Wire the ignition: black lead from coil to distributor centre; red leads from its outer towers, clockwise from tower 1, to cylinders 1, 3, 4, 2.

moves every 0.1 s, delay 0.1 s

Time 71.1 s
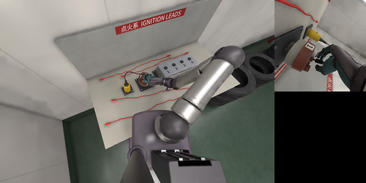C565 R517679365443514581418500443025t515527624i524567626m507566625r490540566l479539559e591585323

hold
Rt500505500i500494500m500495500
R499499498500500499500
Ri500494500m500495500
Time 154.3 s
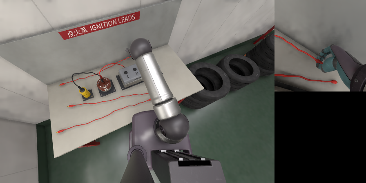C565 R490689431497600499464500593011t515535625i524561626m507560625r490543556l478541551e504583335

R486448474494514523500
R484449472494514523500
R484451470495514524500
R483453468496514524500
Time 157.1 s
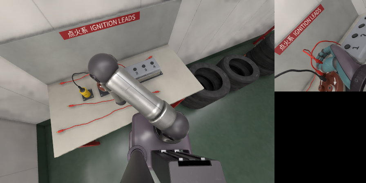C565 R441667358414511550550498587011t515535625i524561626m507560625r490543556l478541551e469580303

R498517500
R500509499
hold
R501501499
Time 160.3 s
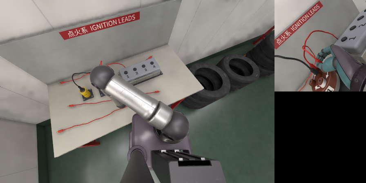C565 R440679358414508550549488586007t517538624i525561625m506559625r489542557l478541552e464595304

R500511495511500493500t507551462l501500499e489525490
R500512496510500493500
R501512496509500493500
R501510498
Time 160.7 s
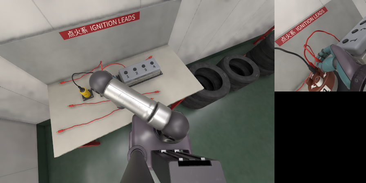C565 R439680358415508551548475584007t518538624i525561626m505559625r490543556l478541551e461600302

R502511498504500497500t505550463i492466482m499472482
Rt506551460i493467483
R502509499498500499500
R501505500492500502500
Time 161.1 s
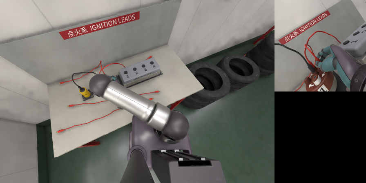C565 R439681358415506552548468582007t520540623i526564626m506560625r490543556l478541551e460603302

R501501501485500507500
R502498502481500510500
R502496502480500512500
R502495502485500510500
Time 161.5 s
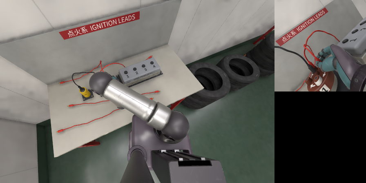C565 R439680358414507551549481585007t518540623i525563626m506560626r490543556l478541551e462597304

R502495502
R502496501495500503500i494469484m499470480
hold
Rt511551459
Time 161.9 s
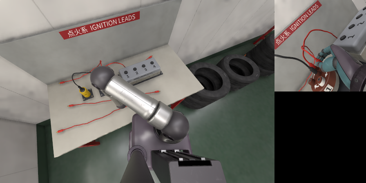C565 R440679358414507550550493586007t515539623i524561626m505561626r490543556l478541551e465593305

hold
hold
R501497500t505531485i497484494m500483492
R501498499501500500500t499500500i500500501m500499500
Rt500498500i500502500m500502500
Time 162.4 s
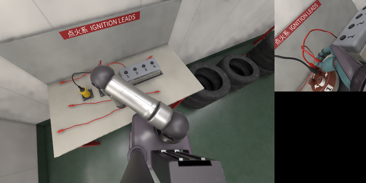C565 R440679358414507550550494586009t515537624i525561626m505561626r490543556l478541551e465593305

Rt500497499i500504499m500504499
R503498497t501490499i500510499m500510499r500499502l500499501
R508497495t501488500i499509500r500500504l500498505
R517494489t501491501i499503500m501503500r500499505
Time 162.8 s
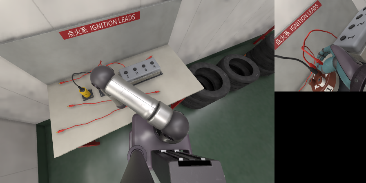C565 R440679357414507550550493586027t515528624i524570626m505570625r490542558l478540552e465593305

R527489484499500500500t500497501r500497505e501491497
R535482479497500498500r500497504l501500502e503480494
R538475478495500495500t500501500i500499500r500498503
R535467480491500491500r500500502l501500502
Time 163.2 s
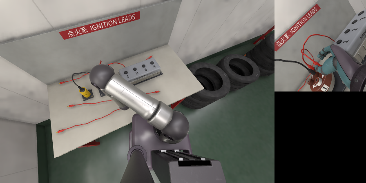C565 R449675352414510550550494587029t515525625i524569625m506569625r490540563l479539556e465589304

R529460483487500487500r500500502l500500502
R522450487485501484500
R517441489485501482500r500501501l500500502
R513434492486501480500
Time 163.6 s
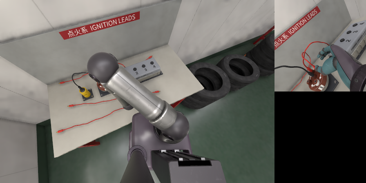C565 R456662348417529548550498587029t515525624i524569625m506569625r490540565l478539559e476564298

R509433493487500480500
R506442494489499484500
R504455495492499488500
R502472496495499493500
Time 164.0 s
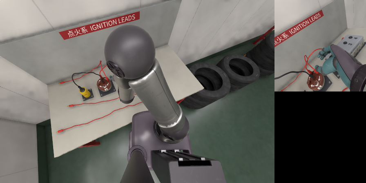C565 R459645347425549544550500587029t515525624i524569625m506569625r490541566l478539559e501538283

hold
hold
hold
hold
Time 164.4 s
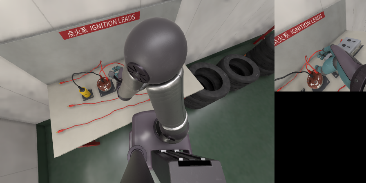C565 R459642346426553542549500587029t515525624i524569625m506569625r490541566l478539559e506535279

hold
hold
hold
R502499500
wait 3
R501500500
hold
hold
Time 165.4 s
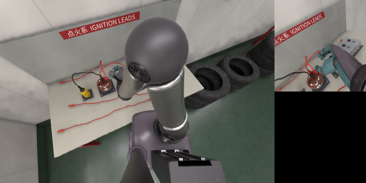C565 R459641347426553542549500587029t515525624i524569625m506569625r490541566l478539559e506535279

hold
B499503500
B495510500
B490520500
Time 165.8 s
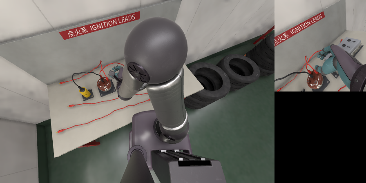C565 R458642347426553542549500587029t515525624i524569625m506569625r490541566l478539559e505535278

B485531500
B481540501
B476548501
B473555501
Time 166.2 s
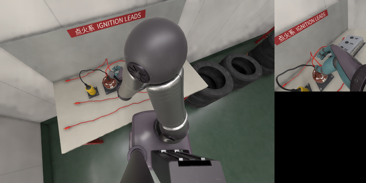C565 R459642346426553542549500587029t515525624i524569625m506569625r490541566l478539559e506535279

B471560500
B470563500
B469563500
B469562501
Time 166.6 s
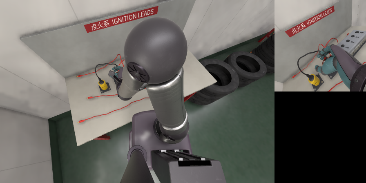C565 R459642347426553542549500587029t515525624i524569625m506569625r490541566l478539559e506535279

B471559501
B473555501
B476549500
B480541500
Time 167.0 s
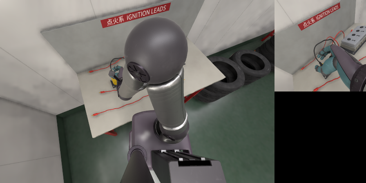C565 R459642347426553542549500587029t515525624i524569625m506569625r490541566l478539559e507535279

B485532500
B490521500
B495510500
hold
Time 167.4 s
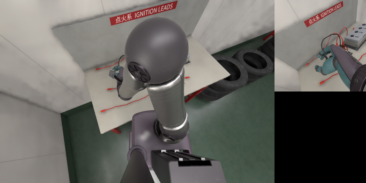C565 R460641347426553542550500587029t515525624i524569625m506569625r490541566l478539559e508535279

hold
hold
hold
hold
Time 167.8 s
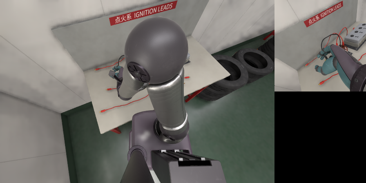C565 R459642347426553542549500587029t515525624i524569625m506569625r490541566l478539559e506535279

hold
hold
R498500502500499499500
R492500506500497496500
R483502513501494493500
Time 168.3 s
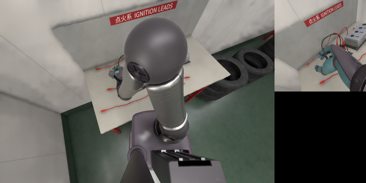C565 R458642347426553542549500587029t515525624i524569625m506569625r490541566l478539559e506535279

R474503520501491489500
R465506528501489485500
R459508533502487482500
R455511536503486480500
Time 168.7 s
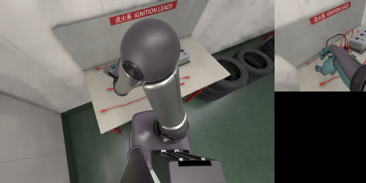C565 R450643353429561536541494591029t515525624i524569625m506569625r490541566l478539559e502537282

R455515538504485479500
R456520539505485479500
R458525539506485479500
R460530539508486479500
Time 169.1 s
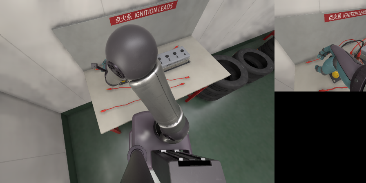C565 R437649364439574528524483596029t515525624i524569625m506569625r490541566l478539559e492544287

R462535539509486480500e453543516
R464539539510487480500e452549516
R466543540511487480500e453554516
R468546539512488481500e455560516
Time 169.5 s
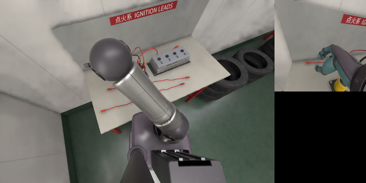C565 R426660376452583527505471596029t515525624i524569625m506569625r490541566l478539559e479558292

R469549539513488481500
R471552539514489483500
R472553539514490485500
R475551537512492488500
